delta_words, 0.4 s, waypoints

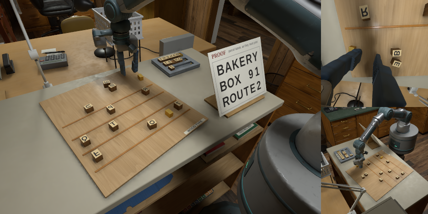R -140 441 734, 0 100 1, -91 0 -41, 34. Base. Camera 514, 2 66 75, 100 -3 0

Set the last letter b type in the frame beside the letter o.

R left 68 down 15 near 59 ccw 21 B500500500
